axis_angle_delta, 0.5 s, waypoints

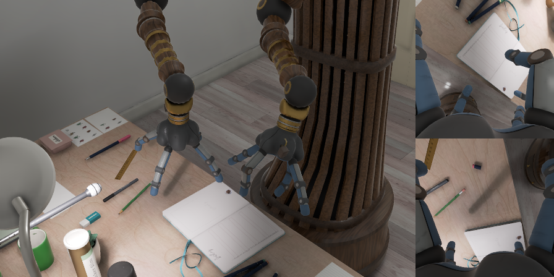R 684 -78 70, 4 -16 -99, -28 95 -17, 195, tips 0 -137 159, 138 0 162, 0 138 162, -137 0 162. L 644 219 99, 50 -7 -86, 85 -17 51, 115, tips 0 73 179, 146 0 157, 0 -62 179, -146 0 157. Camera 1474 898 1030, -57 -59 -57, -67 73 -10

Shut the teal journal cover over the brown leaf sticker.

right position: 2.4 3.5 -0.5; rotation: -0.01 -0.06 -1.00 9.6; thumb: 0.0 0.0 0.0; index: 0.1 0.0 0.0; middle: 0.0 0.0 0.0; ring: -0.2 0.0 -0.1
left position: 0.0 -0.3 -0.2; rotation: -0.45 -0.89 0.07 5.7; gripper: 7.0; thumb: 0.0 -2.3 0.0; index: 0.0 0.0 0.0; middle: 0.0 2.5 0.0; ring: 0.0 0.0 0.0
